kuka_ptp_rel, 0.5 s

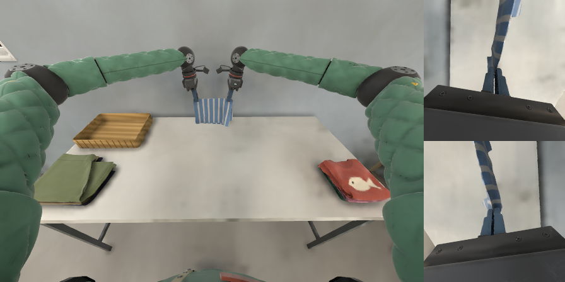R joints 97 33 -93 86 101 -83 -37, 889 -94 1067, 1 18 -98, 100 -1 0, 2. L joints 97 32 -94 85 102 -82 -38, 889 87 1066, 0 -17 -98, -100 1 -1, 5. Torso joints 666. Base. Head 0 42. Camera 151 -1 1430, 73 0 -68, 0 -100 0

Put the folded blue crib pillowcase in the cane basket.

R: PTP_REL {A1 -0.02, A2 0.02, A3 0.00, A4 -0.03, A5 0.01, A6 0.01, A7 -0.05}
R: GRIP(0.0)
L: PTP_REL {A1 -0.01, A2 -0.06, A3 -0.01, A4 -0.06, A5 0.00, A6 -0.01, A7 0.00}
L: GRIP(0.0)
SET_base({forward 11.6, left 130.6, turn_left 0.07})
